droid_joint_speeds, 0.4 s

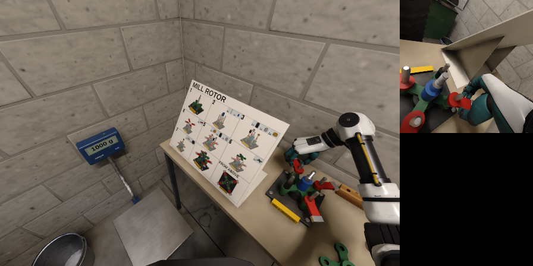R joints 30 48 87 84 -103 -67, 462 -410 108, 3 0 -100, 23 97 1, 23, tips 15 26 124, 23 63 125, 6 66 125, -10 43 57, -22 41 53. Torso joints 364. Base. Camera 90 -9 622, 74 -3 -67, -4 -100 0

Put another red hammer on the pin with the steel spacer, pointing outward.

[0.00, -0.01, -0.01, -0.01, 0.00, -0.01, 0.91, 0.000, 0.000, 0.000, 0.000, 0.000, 0.000, 0.000, 0.000, 0.000, 0.000, 0.000, 0.000, 0.000, 0.000, 0.000, 0.000, 0.000, 0.000, 0.000]
